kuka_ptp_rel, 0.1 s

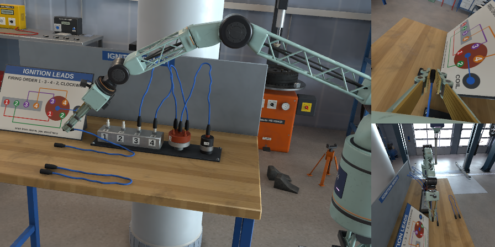R joints -5 66 54 -11 21 4, 1289 82 86, 65 -1 -76, 12 -99 12, 17. Torso joints 162. Base. Camera 604 1558 692, 12 -93 -34, -99 -15 7

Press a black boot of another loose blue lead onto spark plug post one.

PTP_REL {A1 -0.22, A2 -0.35, A3 -0.22, A4 -1.29, A5 1.66, A6 -2.58}
GRIP(0.0)
